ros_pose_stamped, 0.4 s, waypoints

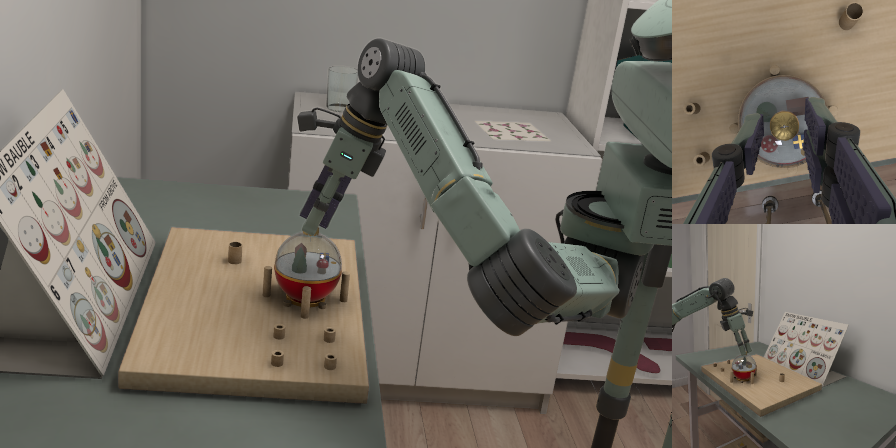R 650 4 165, 35 -5 -94, -13 -99 0, 31. Camera 618 1220 671, 0 -92 -39, -100 -4 9
pose: {position: {x: 0.6500, y: 0.0045, z: 0.1647}, orientation: {x: 0.982, y: -0.062, z: 0.177, w: 0.012}}
gripper: {position: 0.0312}

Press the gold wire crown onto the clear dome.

pose: {position: {x: 0.6291, y: 0.0040, z: 0.2111}, orientation: {x: 0.980, y: -0.062, z: 0.190, w: 0.013}}
gripper: {position: 0.0501}
